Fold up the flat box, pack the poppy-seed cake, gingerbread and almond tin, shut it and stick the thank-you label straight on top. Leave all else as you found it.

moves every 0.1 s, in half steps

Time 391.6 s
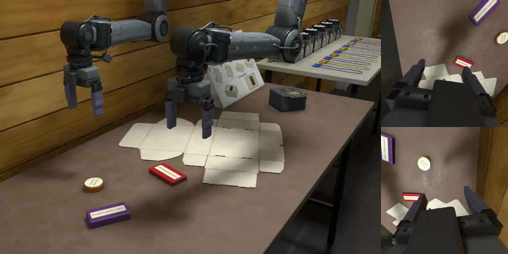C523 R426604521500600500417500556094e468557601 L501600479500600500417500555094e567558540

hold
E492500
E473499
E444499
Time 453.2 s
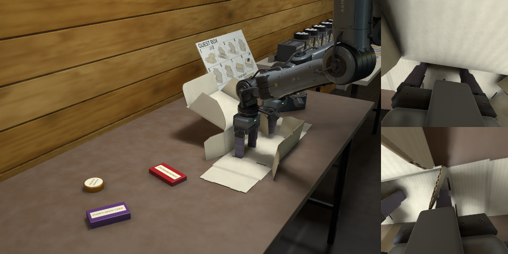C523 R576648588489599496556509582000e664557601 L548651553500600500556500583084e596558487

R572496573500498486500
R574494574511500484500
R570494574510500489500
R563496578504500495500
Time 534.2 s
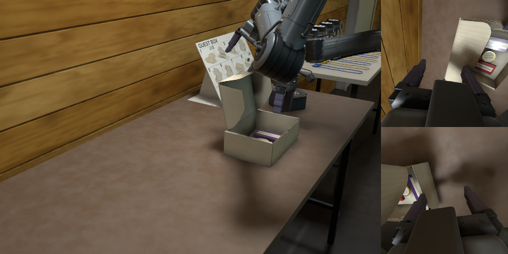C523 R586633601488598488553517583094e672555570 L543580577455585529571553455090e551553476

L560524460
L557534462
L552542466498500497500
L547552469494500490500
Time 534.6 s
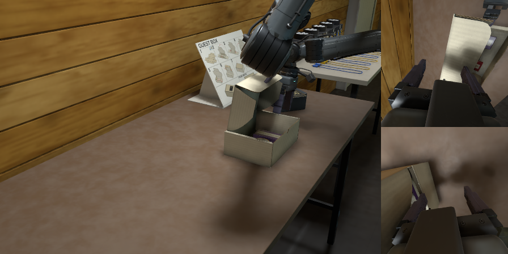C523 R586633601488598488553517583094e672555570 L555588569457586528572552454090e543548473

L541562472488500484500
L536570475485500479500
L530572479484500475500
L524574485483500473500
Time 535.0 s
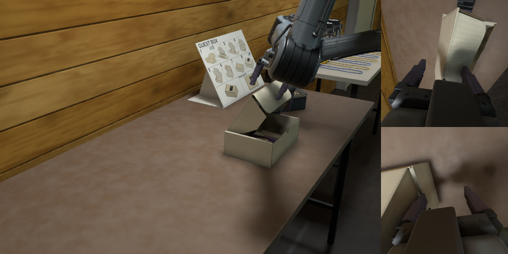C523 R586633601488598488553517583094e672555570 L563603564473595517580532449090e558553467

L517574489484500477500
L510560494488500481500
L501542497492500486500
L499536498494500490500
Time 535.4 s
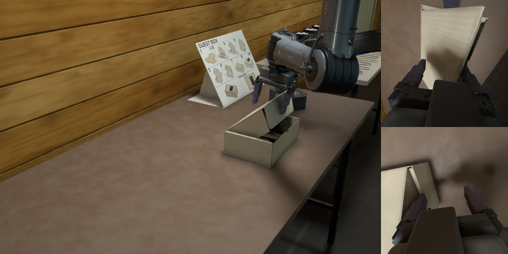C523 R586633601488598488553517583094e672555570 L566616562488599508583514446090e579558469

L497534499495500492500
L499534498497500495500
L500532500
L499530503505500508500
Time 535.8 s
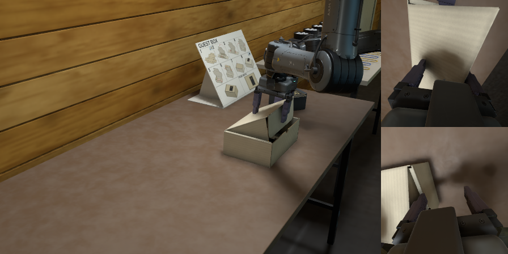C523 R586633600488598488553517583094e672555570 L567624561492600505584510446090e583559471

L503526501508500514500
L513514490502500503500
L524504482493500488500
L533504477488500481500
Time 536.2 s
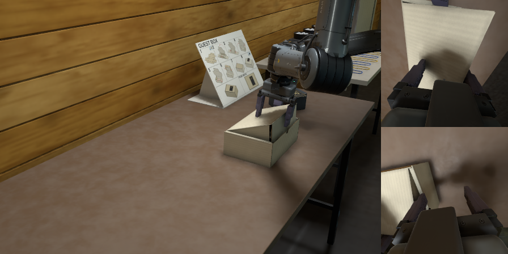C523 R586633600488598488553517583094e672555570 L570626559492600505584509446091e576558468

L533510477489500483500
L526520481493500488500
L519526486
L510524494498500497500
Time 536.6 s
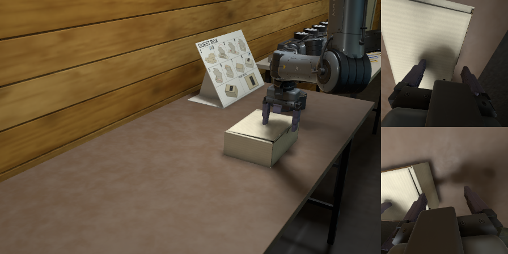C523 R586633600488598488553517583094e672555570 L575630556499600501584501446090e586559469

L503518498
L500510500
hold
L502508499
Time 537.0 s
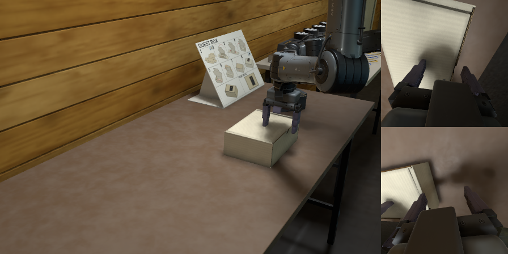C523 R586633600488598488553517583094e672555570 L575631556499600501584501446090e585559469

hold
R504504502 L501502497499498498460
R505468504507500496500 L495472496499492498460
R503430508509496499460 L488440491499484498460
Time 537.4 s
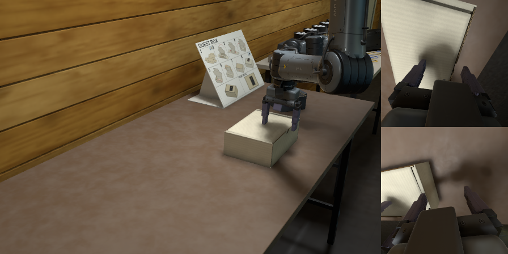C523 R586628601488599490553515584094e674555572 L574627555499600501586501449090e587559468

R500428519516486511460 L479446489500476500500
R499450529523478521460 L472470485499468503460
R497470533527472525500 L468484482502464503460
R495482534527470525500 L468490482502464503472
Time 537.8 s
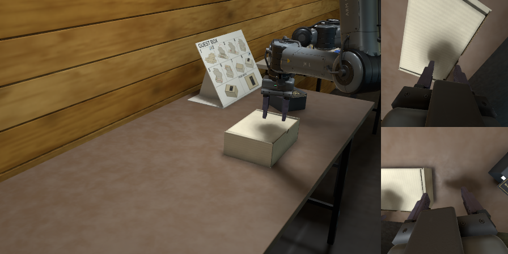C523 R586618607474596504535506593073e687553584 L568620551498600501596502472049e595557466

R495492534529472524460 L468492482502464503500
R495496534531474523500 L468494482502464503500
R498496534534474521500 L466494483503464501500
R497496533536474520500e524480565 L468494482503464501500
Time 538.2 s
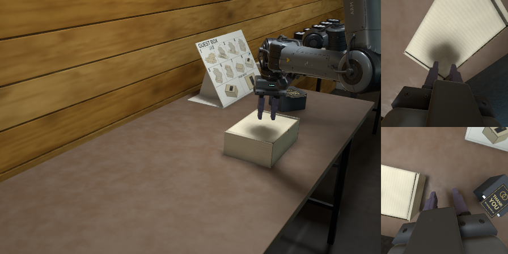C523 R585616615456587520515486598040e696548604 L561618547497600503600503500030e598556464

R498498534538474519500 L470494481502464503500
R498500532538476516500 L467494481502464503500
R497498533540478515500 L467492481503464501500
R497496533540480515500 L470492481503464501500
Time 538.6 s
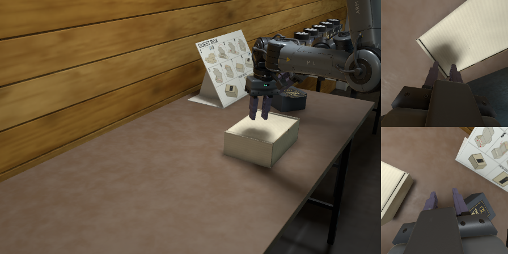C523 R584616622440573534501458591040e699545611 L554617543495600503596504528030e601556463

R498496532541482512500 L470494481504466502500
R498496532542482511500 L468494482504466502500
R498496532544484510500 L468492482504464502500
R499496533544486510500 L469492484506464501500
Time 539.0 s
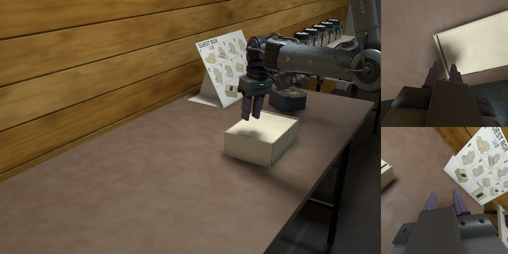C523 R584615629430553547495431572040e699545613 L547615539492600505585504553030e604555463

R500494531544488510500 L467494481504464500500
R501494532546490509500 L471496483503466501500
R500494531547492508500 L482496490501480502500
R499494529546494506500
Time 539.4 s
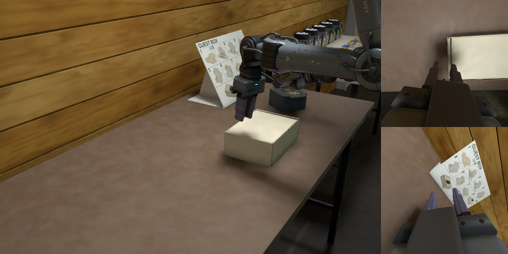C523 R584613636423530556496410543040e696547613 L542614536491599505572503569030e607555465

R500494531546496506500
R503494531548498505500
R502494529547500504500
R502494527543502504500
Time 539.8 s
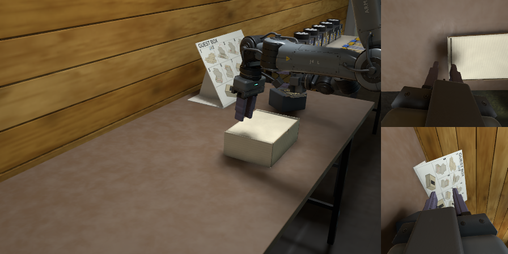C523 R585612643421506561499400508040e690552610 L542614536491599505573503569030e606555465

R502496518525502503500
hold
hold
R500502500500500500500
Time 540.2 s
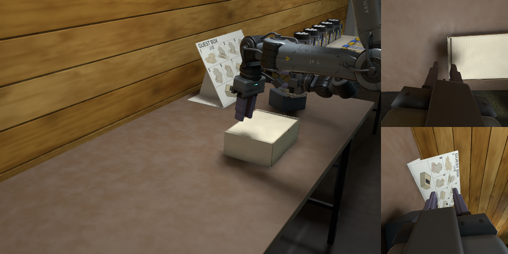C523 R585612644422500562500400500040e686553609 L542614536491599505573503569030e606555465

hold
R500500500
B499500499
B492500489
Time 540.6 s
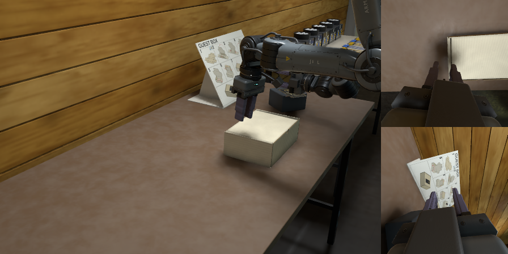C523 R585611644422500562500400500040e686553608 L542614536491599505573503568030e606555465

B479499472
B467499456
B462500450
B466500454
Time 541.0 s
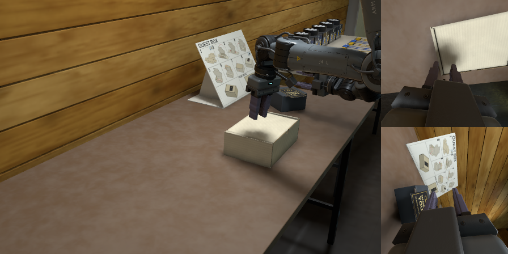C523 R613612641431501572499400500040e705553594 L555614540492599506581503558030e608555462

B476499468
hold
hold
R493498504
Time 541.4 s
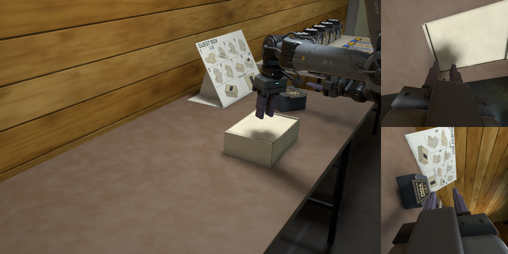C523 R619611640433500575500400500040e713553587 L558614541492599507584503555030e609555459

hold
hold
hold
hold
